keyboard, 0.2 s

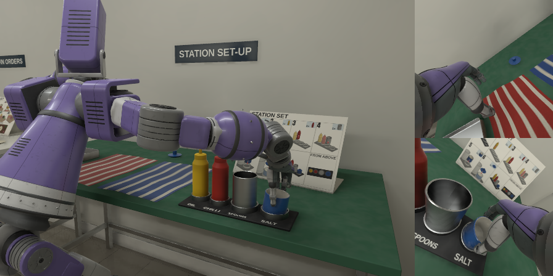R 206 337 816, 0 100 0, 47 0 88, 65, tips 13 6 124, 23 86 126, 6 86 126, -10 42 56. L -443 165 1407, 0 100 0, -47 0 -88, 70, tips 15 -4 125, 24 -88 126, 6 -89 126, -10 -40 66. Base. Camera 402, 0 19 98, 100 0 0

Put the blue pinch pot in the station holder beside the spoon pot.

R> f7 x15
